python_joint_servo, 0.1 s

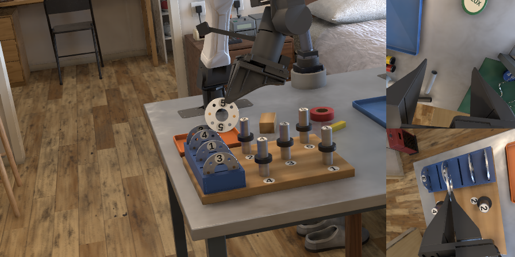R joints 6 20 83 66 119 -80, 464 -377 158, 22 -47 -86, -96 5 -28, 2. L joints 10 24 74 82 86 10, 388 220 126, -1 -7 -100, 1 100 -7, 75. Camera 1521 -678 509, -92 20 -35, 24 96 -10
right.servo_j([0.110, 0.344, 1.452, 1.148, 2.080, -1.392])
right.gripper.move(0.002)
left.servo_j([0.180, 0.426, 1.292, 1.425, 1.499, 0.171])
left.gripper.move(0.075)

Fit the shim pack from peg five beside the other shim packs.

right.servo_j([0.073, 0.452, 1.335, 1.261, 2.080, -1.431])
right.gripper.move(0.000)
